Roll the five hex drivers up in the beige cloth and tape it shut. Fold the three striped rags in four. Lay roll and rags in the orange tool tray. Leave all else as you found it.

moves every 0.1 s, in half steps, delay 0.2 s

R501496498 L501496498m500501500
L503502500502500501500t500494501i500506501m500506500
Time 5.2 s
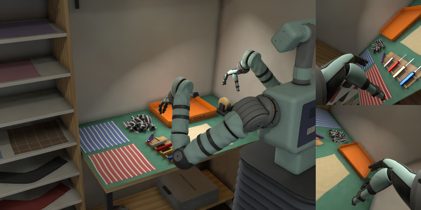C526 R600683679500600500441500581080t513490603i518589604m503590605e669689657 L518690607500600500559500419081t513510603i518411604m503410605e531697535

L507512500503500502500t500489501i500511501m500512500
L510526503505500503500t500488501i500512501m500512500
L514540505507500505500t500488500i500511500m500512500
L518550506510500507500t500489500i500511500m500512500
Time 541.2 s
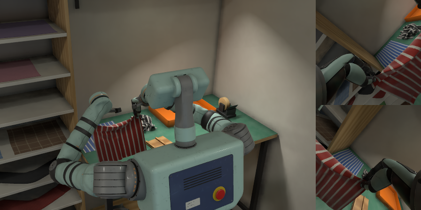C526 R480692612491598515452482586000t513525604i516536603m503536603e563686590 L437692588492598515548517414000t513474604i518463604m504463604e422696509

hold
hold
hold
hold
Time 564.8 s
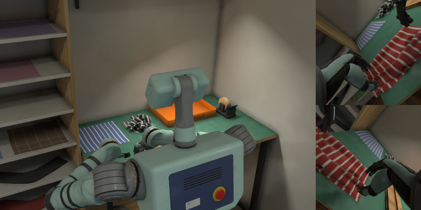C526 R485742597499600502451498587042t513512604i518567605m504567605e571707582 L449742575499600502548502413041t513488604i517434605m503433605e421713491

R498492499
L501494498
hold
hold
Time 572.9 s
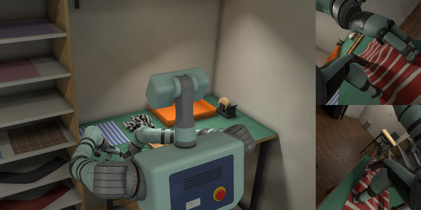C526 R469752579498600500413498451080t514492603i518588604m503589605e561704582 L456752598502600501409502458081t512506603i517413605m503411605e436699518

hold
Rt502505501i500497501m501494501 Lt501495502i500502500m501508500
R502502497t501506501 L500500497m501509500
R502500497i500497501m501493500 Lt501496502
R501498498m501494500 L501498496m500505500
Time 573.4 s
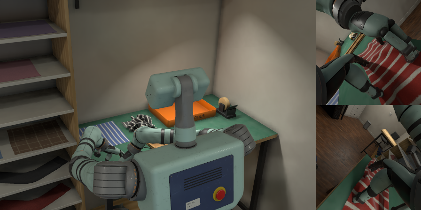C526 R469752579498600500413498450080t513492603i518588604m504588605e560704582 L456752598502600501409502458080t513506603i517414605m504413605e436699518

R501494498 L501494496t500497501i501498499
R501490498t501503501m501498501 L500490497i501497498m499499500
R501488498m500502500 L500488497i501496498m499496500
R498486496501500498500t499498501i500501500m499504500 L497486493501500498500t500501500i500496498m500495500
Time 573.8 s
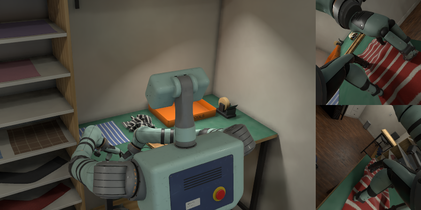C526 R469752578498600499413498450075t514496604i517585605m504582605e561703582 L456751598501600501409501458072t513504605i517418606m504420605e436699518

R493484495501500496500t499497501 L491484491503498495500t499503500i500497499m500497500
R489482492503500492500t499497500 L481480489503496492500
R484478491506500492500 L475478487504496491500
R481476489504500491500m500501500 L472478485506496487500t500501500
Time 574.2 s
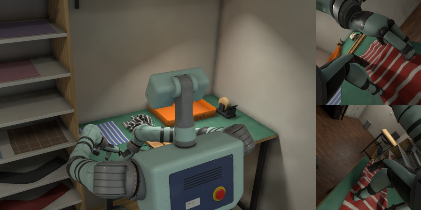C526 R468749578501600500413501450078t513494605i518586605m504585605e558701583 L455749597504600502410504457075t513505605i518419607m504416605e432699516

R481476489504500491500 L468478482506496487500
R481476489505500489500 L470478484505496489500
R483478490504502491500 L473478486505494489500
R486482492505502493500 L479484488504496491500
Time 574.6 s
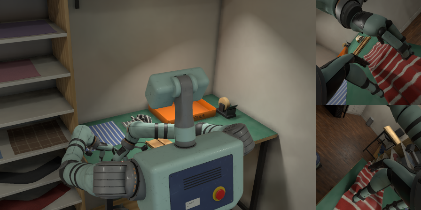C526 R465745577507600503413507451080t513493604i518586605m504585605e553697583 L449745595511599506412513455076t513506605i518419607m504416605e428700512

R492488494503500495500 L489488492502498494500
L496494495
hold
hold
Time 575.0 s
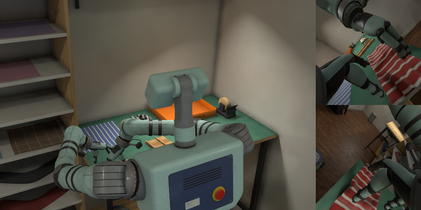C526 R461741575513599506414514451080t513493604i518586605m504586605e547692583 L444741593518598509414520452076t513506605i518419607m504416605e425701508

hold
L501496498
L502496497
R502498497 L503496495 B501500500
R505496493 L506498492 B503500500
R507496490 L507498490 B505500500
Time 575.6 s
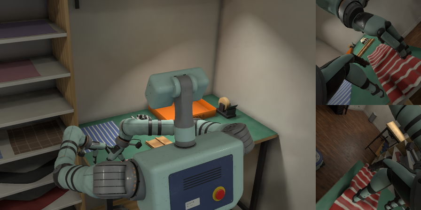C526 R461741575513599506414514451080t513493604i518586605m504586605e547693583 L444741593518598509414520452076t513506605i518419607m504416605e424701508

R508498489 L508498489 B506500500
R509498487 L508498486 B507500500
R510498483 L510496483 B509500500
R511498481 L512496479 B510500500
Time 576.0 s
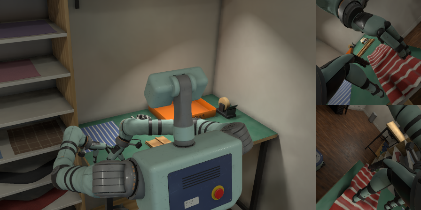C526 R461741575513599506414514451080t513493604i518586605m504586605e547693585 L444741593517598509414520452076t513506605i518419607m504416605e423702508

R512498479 L512498479501500498500 B511500500
R513496478 L513498478 B513500500
R515496476 L515496476 B514500500
R516498474 L516498474i500497499 B514500500
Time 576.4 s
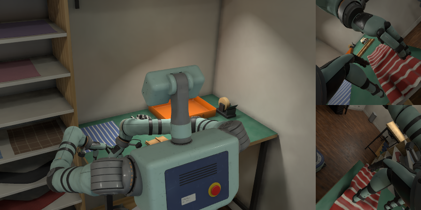C526 R461741575513599507414514452080t513493604i518586605m504586605e547693591 L444741593518598510414520452076t513506605i518418606m504416605e417705507

R517498473 L515498472 B515500500
R518498471 L516496470 B515500500
R518498471 L518498471 B516500500
R516496470 L518498471 B516500500
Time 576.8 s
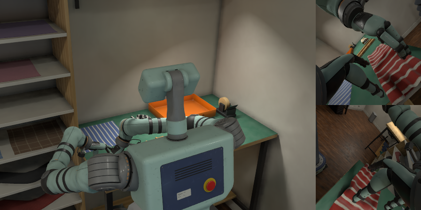C526 R461741575513599507414514451080t513493604i518586605m504586605e547694596 L444741593518598510415520452076t513506605i518418606m504416605e413707507

R517498473 L518498471 B516500500
R518498471 L516496470 B516500500
R516496470 L516496470 B516500500
R515498472 L518496471 B516500500
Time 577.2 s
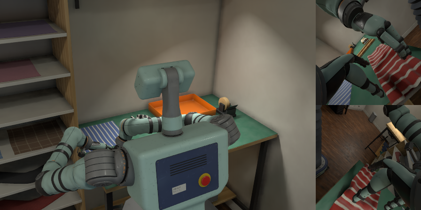C526 R461741575513599507414514452080t513493604i518586605m504586605e545695604 L444741593518598510415520452076t513506605i518418606m504416605e406709508

R517498473 L517498473 B516500500
R517498473 L516498474 B515500500
R516498474 L516498474 B514500500
R515496476 L515496476 B513500500
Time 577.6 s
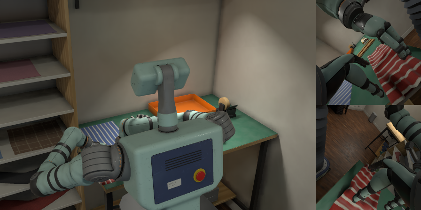C526 R461741575513599507414514451080t513493604i518586605m504586605e543695610 L444741593518598510415520452076t513506605i518418606m504416605e401711509

R513496478 L513496478 B512500500
R512496479 L512498479 B511500500
R512498484 L510498483 B510500500
R510498485 L509496484 B508500500
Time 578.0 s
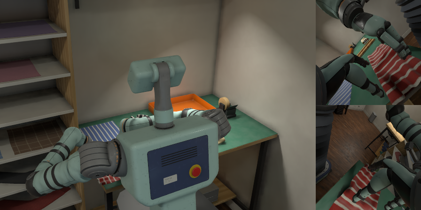C526 R461741575513599506414514451080t513493604i518586605m504586605e542696614 L444741593518598510415521452077t513506605i518418606m504416605e398711509

R509498487 L509496487 B507500500
R508496489 L508496489 B505500500
R506496492 L506498492 B504500500
hold
